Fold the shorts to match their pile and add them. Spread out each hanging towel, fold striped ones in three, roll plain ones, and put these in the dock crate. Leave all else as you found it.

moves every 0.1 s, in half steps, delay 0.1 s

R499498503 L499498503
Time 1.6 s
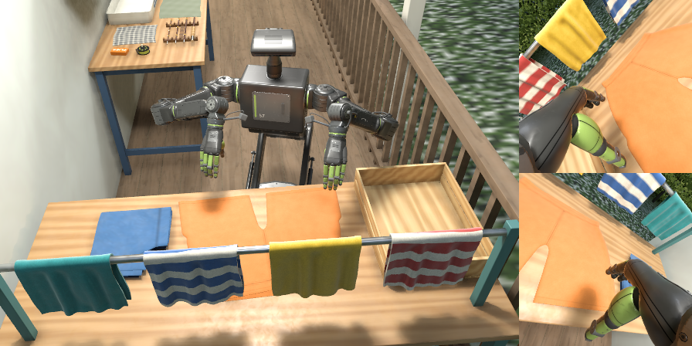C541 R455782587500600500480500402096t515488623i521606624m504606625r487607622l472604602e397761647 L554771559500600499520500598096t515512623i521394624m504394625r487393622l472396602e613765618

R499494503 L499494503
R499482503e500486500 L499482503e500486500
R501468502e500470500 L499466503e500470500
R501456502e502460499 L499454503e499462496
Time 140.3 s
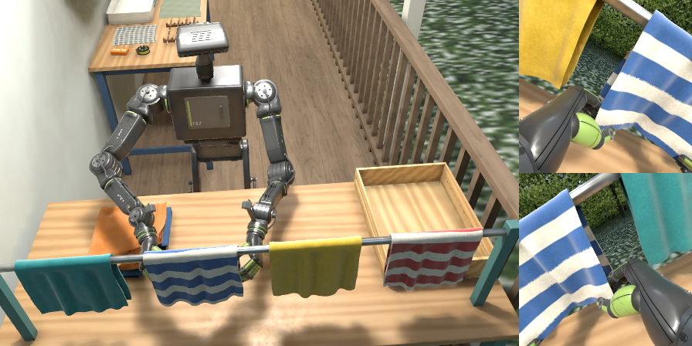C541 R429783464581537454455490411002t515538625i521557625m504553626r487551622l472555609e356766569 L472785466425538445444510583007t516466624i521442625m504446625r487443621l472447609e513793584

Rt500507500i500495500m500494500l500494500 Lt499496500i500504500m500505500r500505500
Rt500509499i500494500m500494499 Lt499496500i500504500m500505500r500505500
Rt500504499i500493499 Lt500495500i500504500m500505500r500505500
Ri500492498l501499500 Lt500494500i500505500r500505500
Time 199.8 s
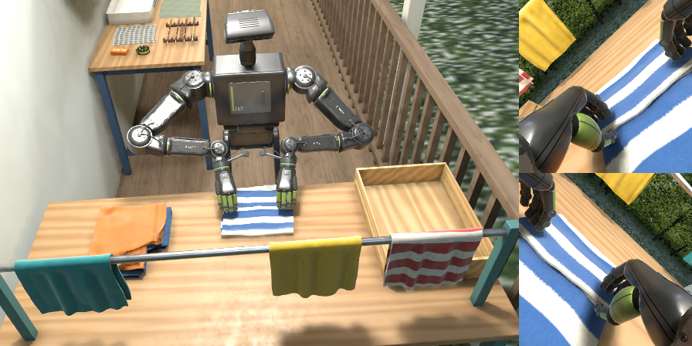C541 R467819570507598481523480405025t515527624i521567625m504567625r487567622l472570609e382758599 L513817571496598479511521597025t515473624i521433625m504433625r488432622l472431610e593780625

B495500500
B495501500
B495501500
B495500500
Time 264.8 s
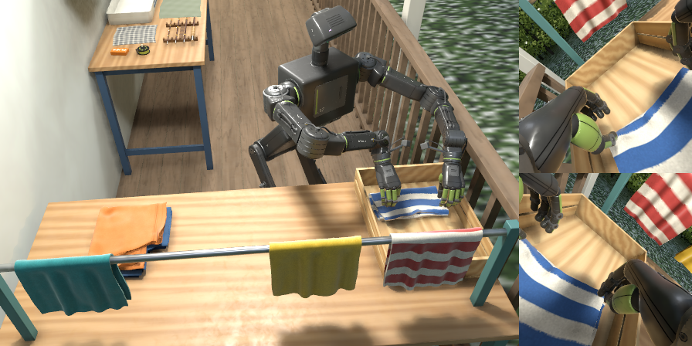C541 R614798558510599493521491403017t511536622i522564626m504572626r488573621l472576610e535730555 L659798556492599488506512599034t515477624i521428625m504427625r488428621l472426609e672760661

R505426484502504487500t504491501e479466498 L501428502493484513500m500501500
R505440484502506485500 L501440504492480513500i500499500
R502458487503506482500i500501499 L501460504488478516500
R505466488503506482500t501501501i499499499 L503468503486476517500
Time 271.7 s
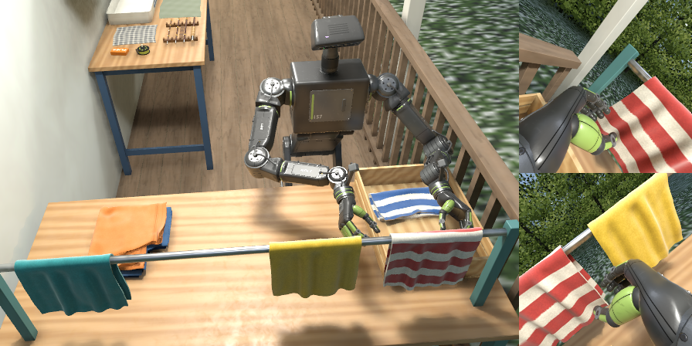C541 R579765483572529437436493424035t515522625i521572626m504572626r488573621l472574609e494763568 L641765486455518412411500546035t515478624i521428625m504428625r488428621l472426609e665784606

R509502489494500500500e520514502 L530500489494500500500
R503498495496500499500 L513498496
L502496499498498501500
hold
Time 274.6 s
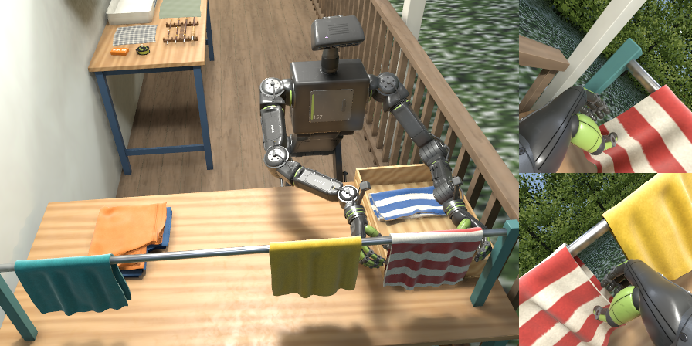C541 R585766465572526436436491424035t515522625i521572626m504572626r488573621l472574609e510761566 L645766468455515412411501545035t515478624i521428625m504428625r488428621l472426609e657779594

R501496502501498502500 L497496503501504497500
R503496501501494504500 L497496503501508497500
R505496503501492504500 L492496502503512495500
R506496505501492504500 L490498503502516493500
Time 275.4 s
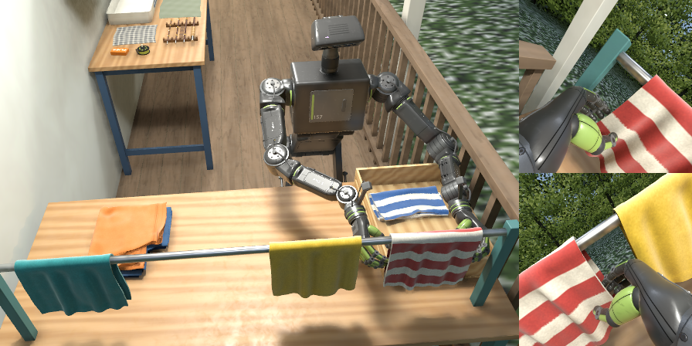C541 R588766465577533445445489417035t515522625i521572626m504572626r488573621l472574609e510758565 L642766468441522423422506562035t515478624i521428625m504428625r488428621l472426609e664771595

R509496503502492506500 L489494504504518492500
R509498503503494503500e511484496 L486496502503518491500
R511496503503494501500e512484498 L488494502503516491500
R512494505503494501500e512486498 L486496502506516492500
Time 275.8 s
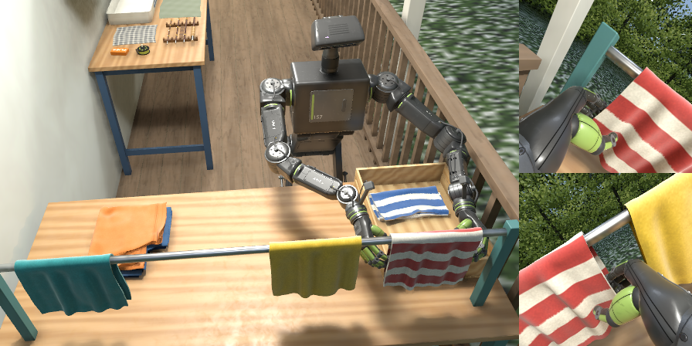C541 R592766465579536450450490414035t515522625i521572626m504572626r488573621l472574609e511755565 L639766468432528433432509573035t515478624i521428625m504428625r488428621l472426609e668761594

R510496505503494501500 L486494502506516492500
R508496504501494502500 L487496504504514492500
R507496502501496502500 L484496503503512495500
R508496504501496502500e513498500 L482498502503508495500e482408476
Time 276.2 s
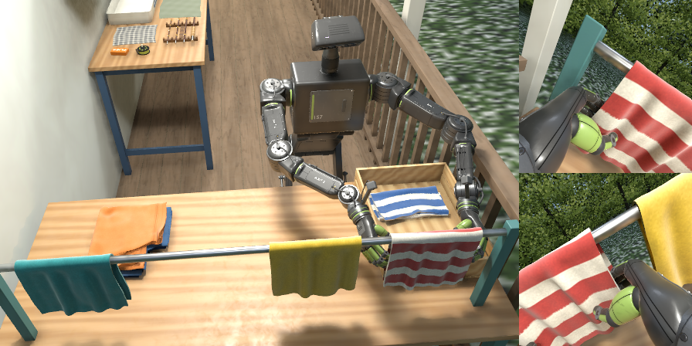C541 R594766466580538453454490412035t515522625i521572626m504572626r488573621l472574609e513753564 L636766468427533440439510579035t515478624i521428625m504428625r488428621l472426609e669746591

R503498503e511494501 L495494504503506495500
L502496508
R499496504
hold
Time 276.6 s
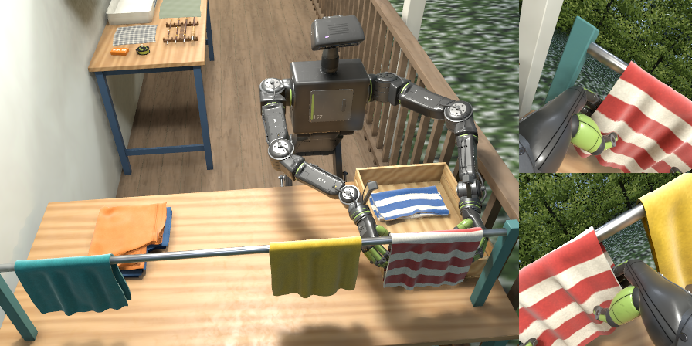C541 R595766466580538454454490412035t515522625i521572626m504572626r488573621l472574609e513752564 L637765468426535442442510581035t515478624i521428625m504428625r488428621l472426609e667733589

hold
hold
hold
R495498504
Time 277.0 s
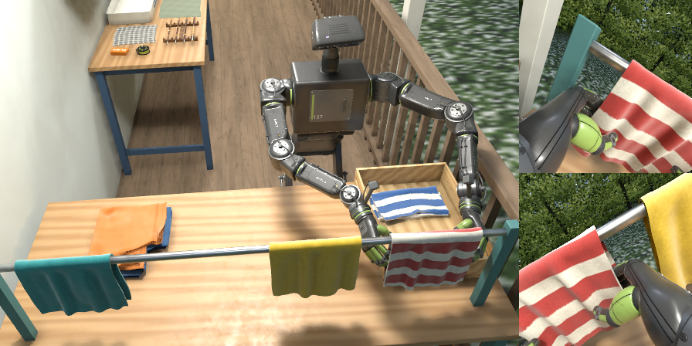C541 R595766466580538454455490412035t515522625i521572626m504572626r488573621l472574609e513752564 L637766468426535442442510581035t515478624i521428625m504428625r488428621l472426609e667733589

R495498504 L495498506
hold
R497498503
hold
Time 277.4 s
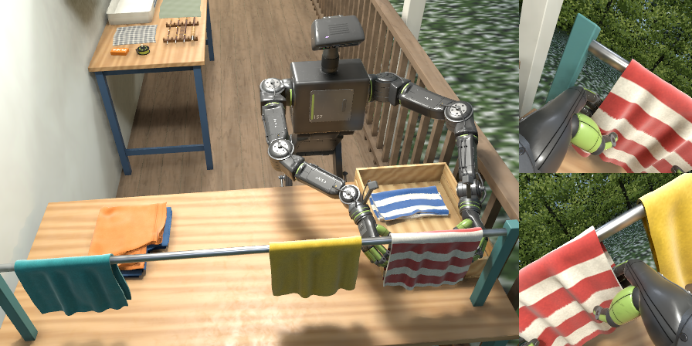C541 R595766466580538454455490412035t515522625i521572626m504572626r488573621l472574609e513752564 L637766468426535442442510581035t515478624i521428625m504428625r488428621l472426609e667733589

hold
hold
hold
hold
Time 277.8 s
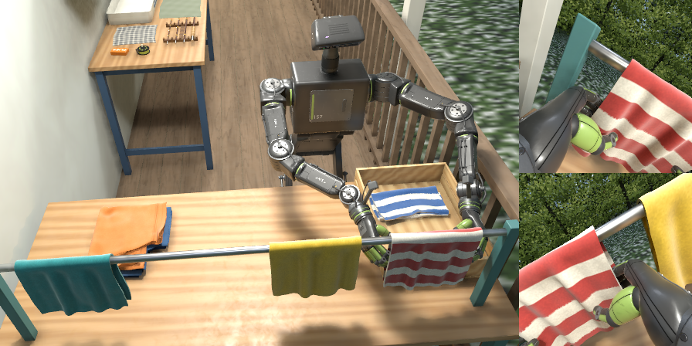C541 R595766466580538454454490412035t515522625i521572626m504572626r488573621l472574609e513753564 L637766468426535442442510581035t515478624i521428625m504428625r488428621l472426609e667733589

hold
R498504507502498499500 L496502508502500499500
R497510509 L495508510
R498518513504500499500 L494512514502500499500
R498522515 L493518519504502501500
R498524515503500497500 L496520520504502501500
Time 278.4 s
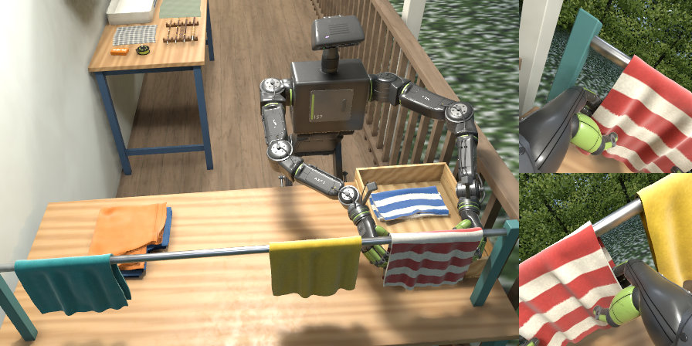C541 R595769468581539456455492411035t515522625i521572626m504572626r488573621l472574609e512755565 L636768470426536443442508581035t515478624i521428625m504428625r488428621l472426609e668735590

R497524516503500497500 L493520519504502501500
R497524518504500499500 L493522519504500501500
R497526518504500499500 L493520519504500499500
R499526517504500499500 L495520518504500501500
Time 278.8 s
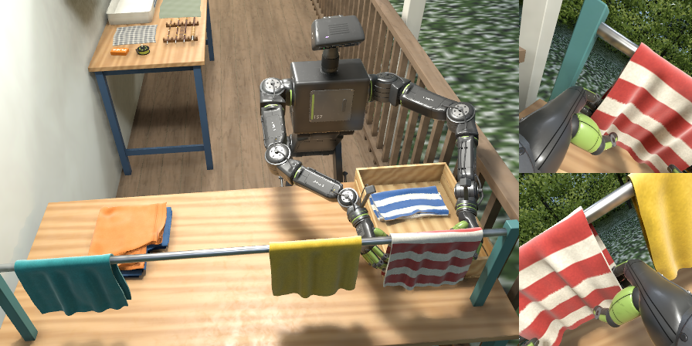C541 R595775471581539456455495411035t515522625i521572626m504572626r488573621l472574609e510759566 L636774473425538445443505582035t515478624i521428625m504428625r488428621l472426609e671739592

R498524515504500499500 L493518519504502501500
R498526515504500499500e503508501 L493520519e506516506
R497524516504500499500e499510503 L491518519503502501500e507522508
R498518513504500499500e499512503 L493518517504500501500e504516505
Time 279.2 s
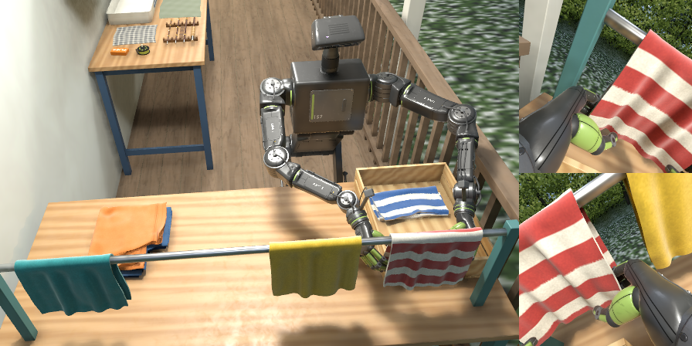C541 R595781473582539457455498411035t515522625i521572626m504572626r488573621l472574609e509762566 L636778476425539447444503583035t515478624i521428625m504428625r488428621l472426609e673742594

R499514511e501510504 L495512512
R498506507 L494502508
hold
hold
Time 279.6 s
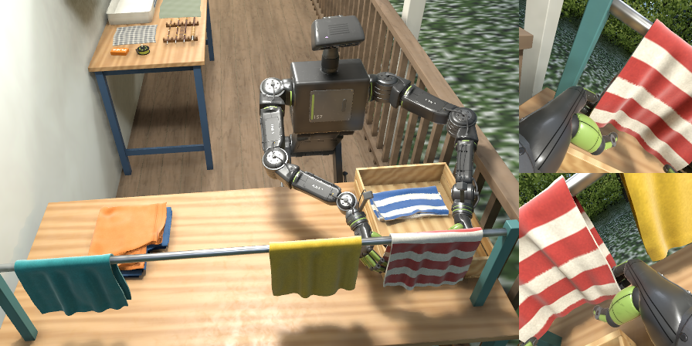C541 R595784475582540458454499411035t515522625i521572626m504572626r488573621l472574609e508764567 L636781478425540448443501582035t515478624i521428625m504428625r488428621l472426609e674745595

hold
hold
R499496503
R501496502
hold
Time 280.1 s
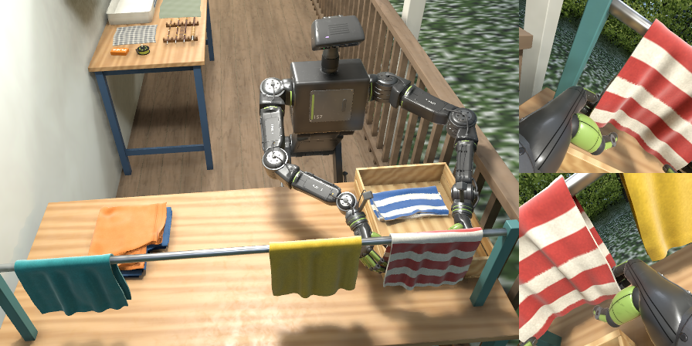C541 R595784475582540458455499411035t515522625i521572626m504572626r488573621l472574609e508764567 L635781478425540448444501583035t515478624i521428625m504428625r488428621l472426609e674745595

R499496503
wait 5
Rt500505500i500494500m500494500r500496500l500495500 Lt500496500i500505500m500505500r500505500l500506500
hold
Rt500505500i500494500m500494500r500496500l500495500 Li500505500r500505500
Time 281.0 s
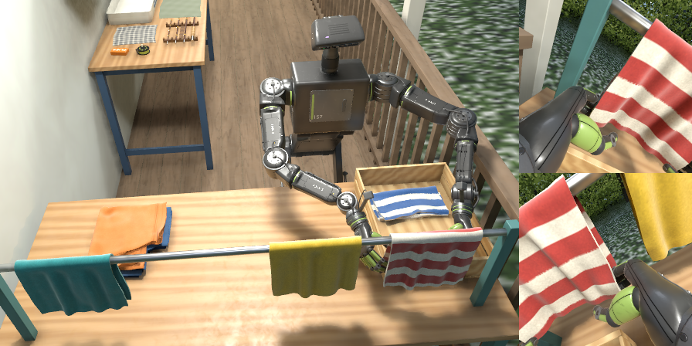C541 R595784475582540458455499411030t515524625i521569626m504569626r488571621l472572609e509764567 L636781478425540448444501583031t515476624i521430625m504431625r488430621l472429609e674745595

Rt500505500i500494500m500494500r500496500l501495500 Lt500497500i500505500m500505500r500505500l500505500
Rt500505500i500494500m500494500r500496500l501495500 Li500505500r500505500l500505500
Rt500505500i500494500m500494500r500496500l500495500 Lt499497500i500505500m500505500r500505500l501505500
Rt500505500i500494500m500494500r500496500l500495500 Lt499497500i500505500m500505500r500505500l501505500
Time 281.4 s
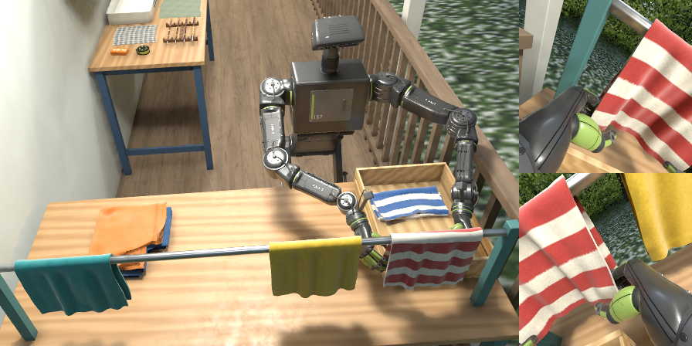C541 R595784475582540458455499411016t515530625i521562626m504562626r488566621l473566609e509764567 L636781478425540448443501582021t516473624i521437625m504436625r488436621l472435609e674745595

Rt500505500i500494500m500494500r500496500l500495500 Lt500497500i500505500m500505500r500505500l500505500
Rt500505500i500494500m500494500r500496500l500495500 Lt500496500i500506500m500505500r500505500l500504500
Rt500505500i500493500m500493500r500496500l500495500 Lt500496500i500506500m500505500r500505500l500504500
Rt500505500i500493499m500493499r500496500l500495500 Lt500496500i500506500m500505500r500505500l500505500
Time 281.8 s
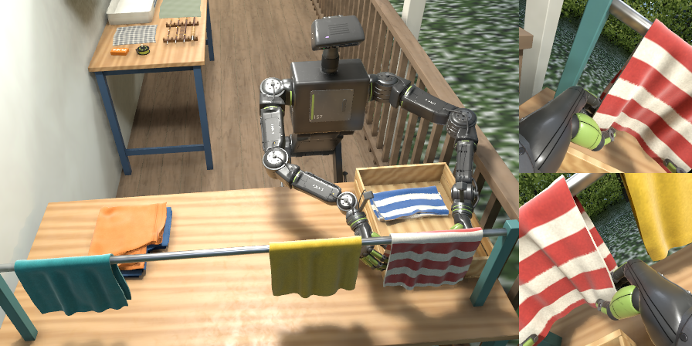C541 R595784475582540458455499411004t515536625i521555626m504555626r488561621l472560609e509764567 L636781478425540448443501582011t515469624i521443626m504442625r488442622l472441609e674745595

Rt500505499i500493498m500493499r500496500l500495500 Lt500496500i500506499m500505500r500505500
Rt500507499r500496500l500495500 Lt500496500i500506499m500505500r500505500l500505500
Rt500505499i500496499m501499499r500491500l500493500 Lt500496500i500506499m500505500r500505500l500505500
Rt501521493i499489496m501495497r500490500 Lt500495500m500505500r500505500l500505500
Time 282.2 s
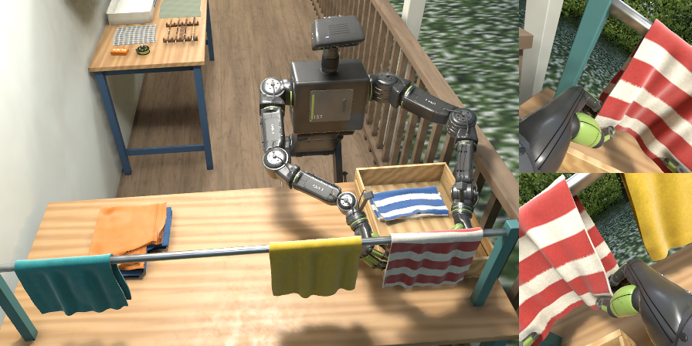C541 R595784475582540458455499411000t515536626i521552626m503549626r488556621l472553609e509764567 L636781478425540448444501583002t515465624i521448626m504448626r487449622l472446609e674745595

Rt504535484i498480492m501491495 Lt500494500m500505500l500504500
Rt505542477i497476488m501488493
Ri497476488m502488493 Lt502481494i499511496m500506497
Rt506541477 Lt504466485i497519491m501510494
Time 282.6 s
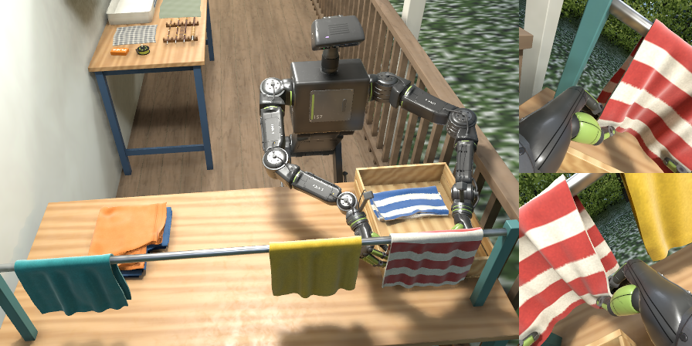C541 R595784475582540458455499411000t515539625i520551626m504548625r488547621l472549609e509764567 L636781478425540448444501583000t515465626i521450626m504451627r487453622l472451609e674745595

Lt506457477i496524488m502513492
Rt505541477m503490495
Lm502512493
hold
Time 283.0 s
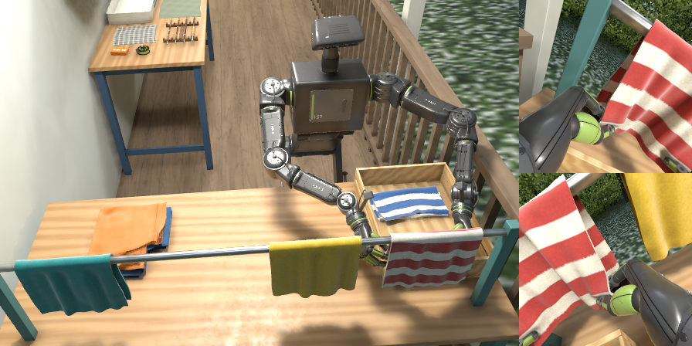C541 R595784475582540458455499411000t516539625i521551626m502546625r488546621l472549609e509764567 L636781478425540448444501583000t515463625i522452625m503453625r488453622l472451609e674745595

hold
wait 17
Le499496496
Re504500501 L495498504e498512501
Le499530504
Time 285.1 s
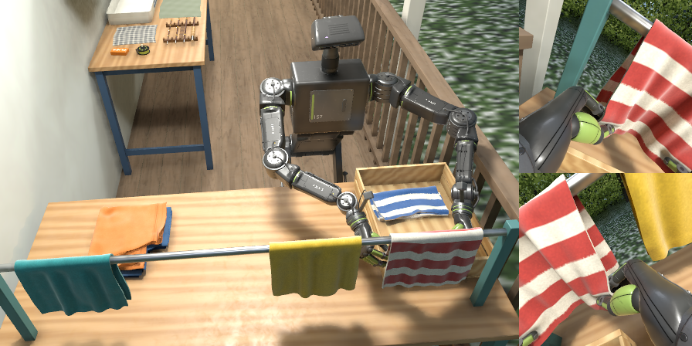C541 R595784475582540458455499411000t516539625i522551626m502546625r488546621l472549609e509764567 L635781478425539448443501582000t515462625i522452625m503453625r488453622l472451609e674746595

Re504498501 L495500506e500538506
Le499548509
Le496544508
L497496503500500500500e494538506
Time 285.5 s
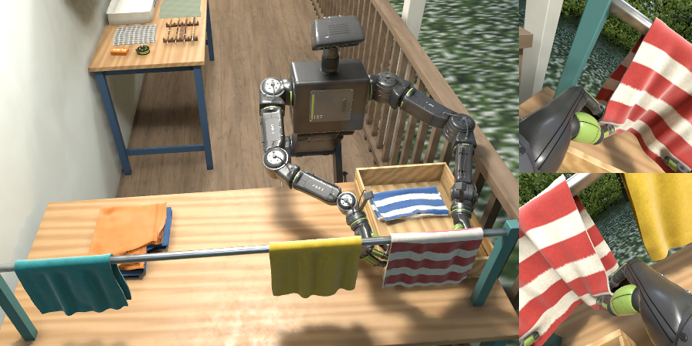C541 R595784475582540458455499411000t516539625i522551626m502546625r488546621l472549609e509763567 L635781478425540448444501583000t515462625i522452625m503453625r488453622l472451609e674754597

Le492534502
Le490536501
Le486542502
Le484542501
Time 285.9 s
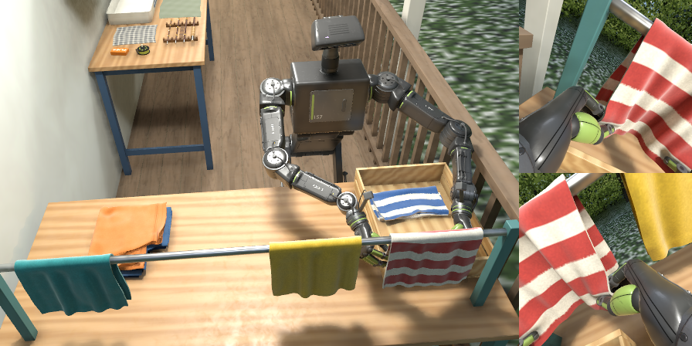C541 R595784475582540458455499411000t516539625i522551626m502546625r488546621l472549609e508764567 L635781478424540448444501583000t515462625i522452625m503453625r488453622l472451609e672762598

Le484536501
R497494509505500496500 L497494509505502503500
R495486518513500494500 L500490519513502507500
R490474528520500492500 L503478529520502511500
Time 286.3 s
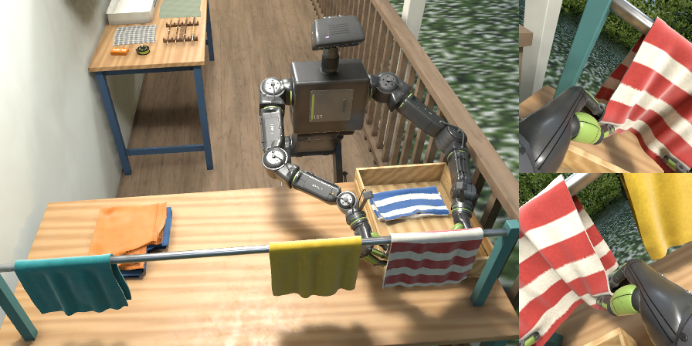C541 R595783476583539460454504411000t516539625i522551626m502546625r488546621l472549609e507763566 L635780479423540450444496583000t515462625i522452625m503453625r488453622l472451609e672766599

R487468538527498492500 L503470537525502513500
R488462542531496490500 L502464539529504514500
R488458542530496489500 L500464540529504514500
R489456539530500489500e475468495 L497460539526500515500
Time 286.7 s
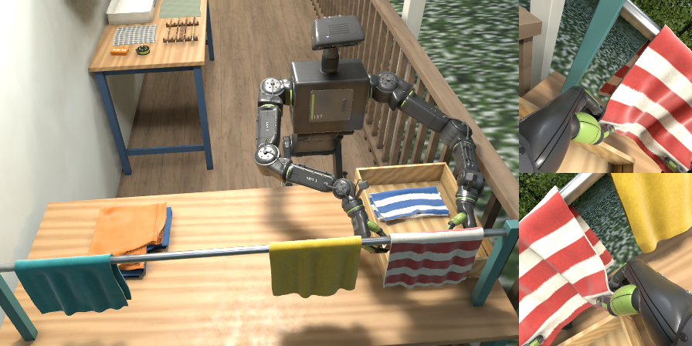C541 R593775486586541470457529414000t515539625i522551626m502546625r488546621l472549609e499757565 L636773489418541461448471580000t515462625i522452625m503453625r488453622l472451609e676760602

R488456537526504488500e480472496 L497460539524496516500
R488452537523504487500e482478497 L499456536522496516500
R487452533521506487500e485480498 L497454532519496515500
R489450531519506488500 L495454531517494514500
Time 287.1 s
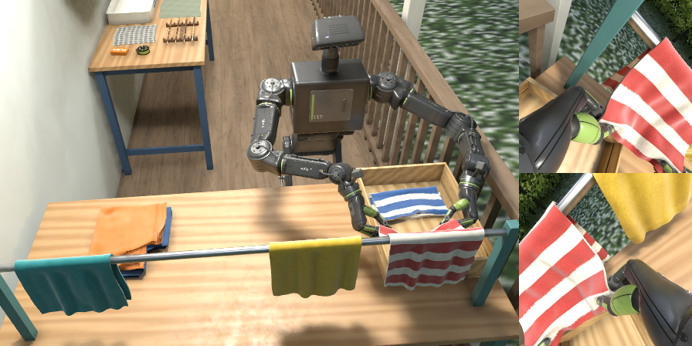C541 R591766493589538473457545422000t515540625i522551626m502546625r488546621l472549609e495752565 L636765495415538464449454573000t515462625i522452625m503453625r488453622l472451609e679755604

R490450528519504488500 L496452528517494514500
R491460524516504491500 L497460524514496512500
R493468517510504493500 L497468518511498507500
R495480510507502496500 L497482511506500505500
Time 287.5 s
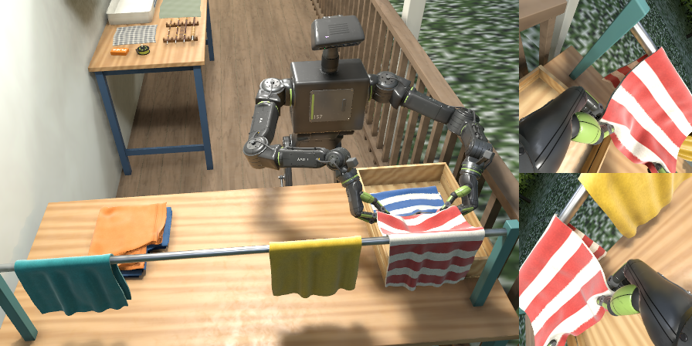C541 R589757497590534474458557429000t515540625i522551626m502546625r488546621l472549609e493749565 L636757500413534464451443565000t515462625i522452625m503453625r488453622l472451609e681752605

hold
L497498503500500500500
hold
hold
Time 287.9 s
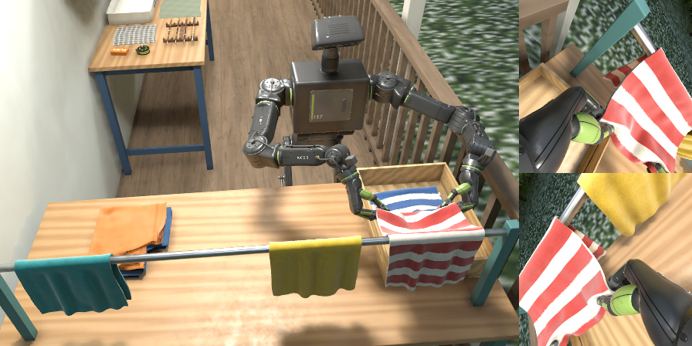C541 R589757498590534474458558430000t515540625i522551626m502546625r488546621l472549609e493749565 L636756501413534465451442565000t515462625i522452625m503453625r488453622l472451609e681752606

R494484508 L497484505
R492470513501500497500 L495470512503498501500
R487454519503502497500 L493452519505498503500
R484442522506502498500e493464498 L492442521505498503500
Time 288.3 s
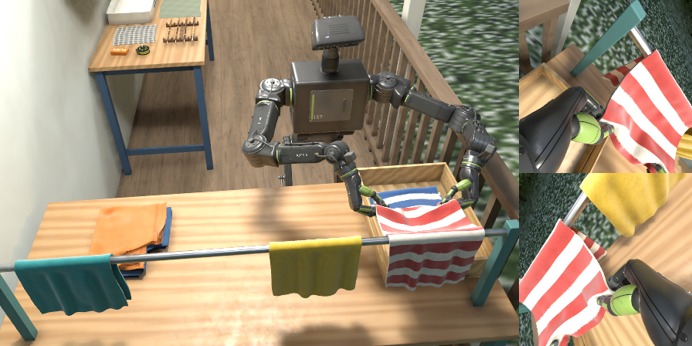C541 R588751500591533474459560431000t515540625i522551626m502546625r488546621l472549609e491746565 L635751503413534464451440563000t515462625i522452625m503453625r488453622l472451609e681749606

R484436524506502498500 L493436523504498501500
R486436523506502498500 L493436523504498501500
R491436524505500496500 L494436521505498503500
R493436523505500496500 L494436521505498503500
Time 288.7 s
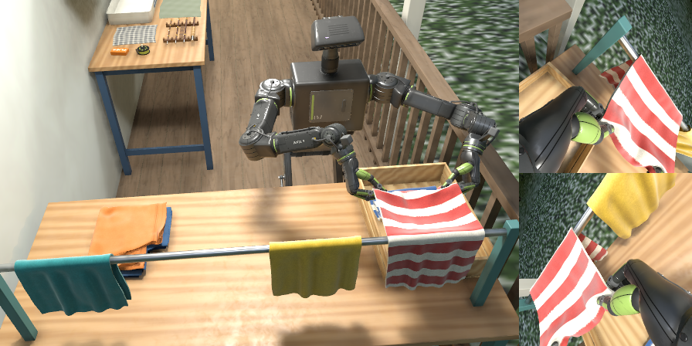C541 R585736505591533475459564435000t515540625i522551626m502546625r488546621l472549609e490739565 L634736508413534464451437560000t515462625i522452625m503453625r488453622l472451609e681744605

R493436523504502499500 L494436523505498503500
R494434523502502499500 L494434523
R496434522 L496436522
R496436522e509462501 L496434522e495466497
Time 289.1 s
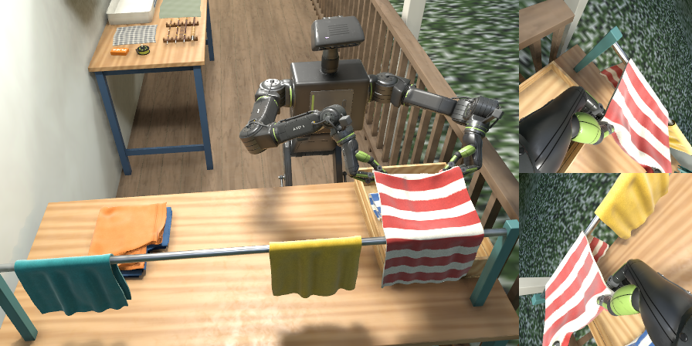C541 R585724509591533474458565436000t515540625i522551626m502546625r488546621l472549609e492731565 L634724512413533464451435558000t515462625i522452625m503453625r488453622l472451609e680739603

R494434523e506458505 L494434521
R494436523e508458506 L494434521
R496436522e511462507 L496436522
R498434521497500499500 L496432522498500501500
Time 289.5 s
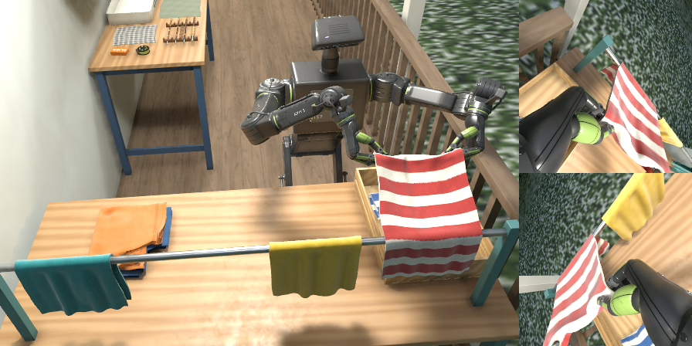C541 R584711513591533474458565436000t515540625i522551626m502546625r488546621l472549609e493722566 L634711516413533464451435558000t515462625i522452625m503453625r488453622l472451609e679731602

R496434522 L496432522
R496434522 L496436520497500499500
R496434520 L496434520
R496436522497500499500 L494434521497500499500
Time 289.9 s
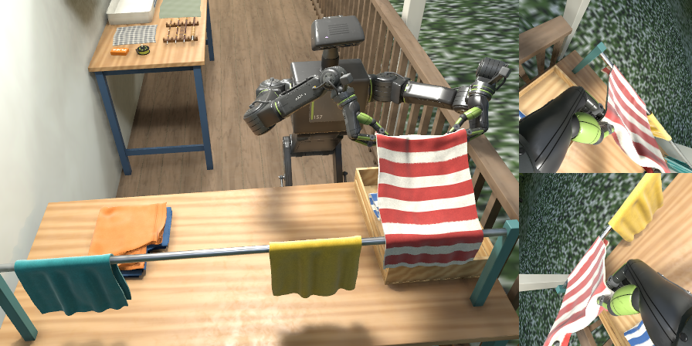C541 R584697517591532474458564435000t515540625i522551626m502546625r488546621l472549609e496714568 L634697520413533463451436559000t515462625i522452625m503453625r488453622l472451609e676724600

R494434523496500499500 L496434522496500499500
R494434523496500499500 L496436522496500499500
R496434522496500499500 L496434520496500499500
R496436522494500500500e512458519 L494434521494500500500
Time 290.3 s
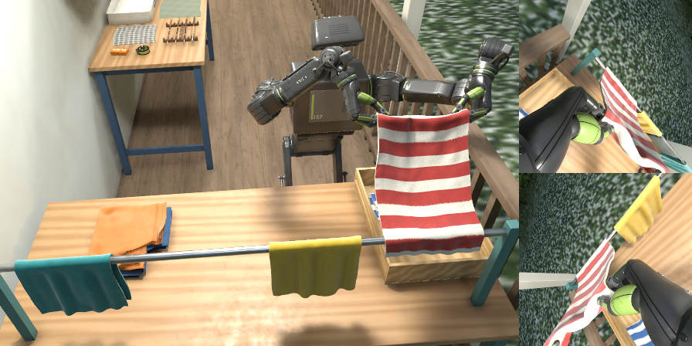C541 R584683521591531473459562434000t515540625i522551626m502546625r488546621l472549609e499705571 L634683524413532462451438561000t515462625i522452625m503453625r488453622l472451609e672715599

R496436522493500498500e510458520 L494436521494500500500
R496434522493500498500 L494436523494500500500
R496436522494500500500 L496436522494500500500
R495438525494500500500 L497438524494500500500
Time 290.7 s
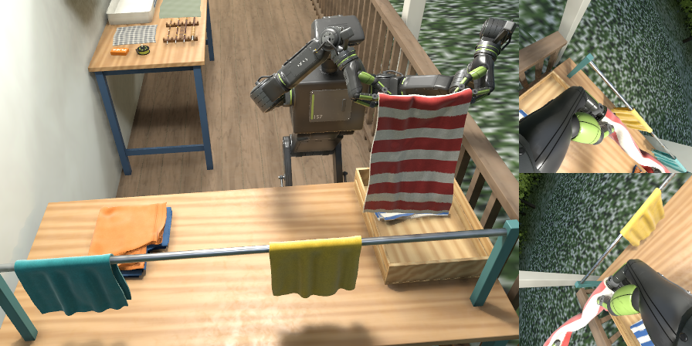C541 R584669525591530471459559431000t515540625i522551626m502546625r488546621l472549609e502696576 L633669528413531461451441564000t515462625i522452625m503453625r488453622l472451609e668707599

R496450522496500499500 L496448520
R495464516496500499500 L495464516496498499500
R497480509 L494480508
L497492503498500501500
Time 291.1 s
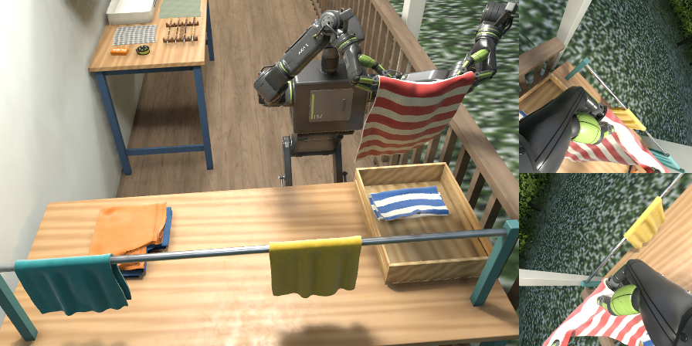C541 R583661529591529471459557429000t515540625i522551626m502546625r488546621l472549609e505692579 L633661531413530460450443565000t515462625i522452625m503453625r488453622l472451609e666702600

hold
hold
hold
R495498504
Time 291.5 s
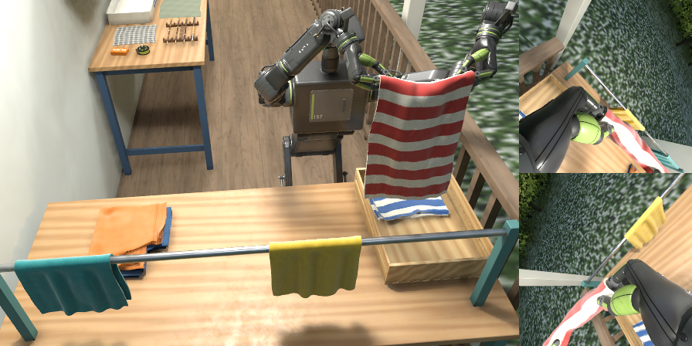C541 R584661528591529471459557429000t515540625i522551626m502546625r488546621l472549609e505692579 L633661531413529460451443566000t515462625i522452625m503453625r488453622l472451609e666702600

L495496506
R493500504
L495498504
hold
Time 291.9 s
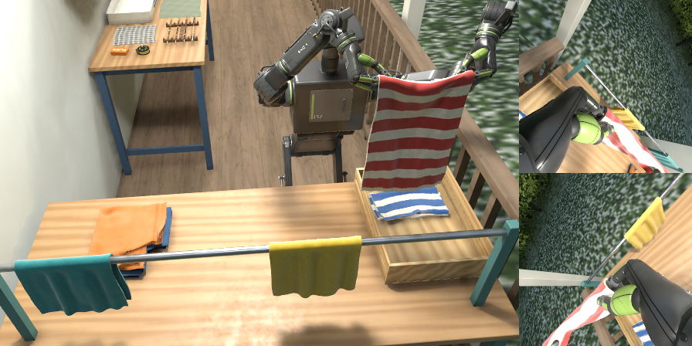C541 R583661529591529471459557429000t515540625i522551626m502546625r488546621l472549609e504692579 L633661532413529460451443566000t515462625i522452625m503453625r488453622l472451609e666702600

hold
hold
hold
hold
